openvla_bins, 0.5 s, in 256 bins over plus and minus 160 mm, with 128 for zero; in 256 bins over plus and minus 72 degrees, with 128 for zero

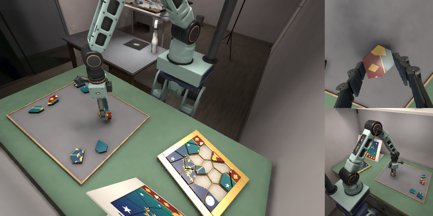R -278 15 735, -11 70 70, -18 -71 68, 61. Base. Camera 628, 11 -70 -71

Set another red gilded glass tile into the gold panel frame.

212 150 109 132 95 95 103 128 128 128
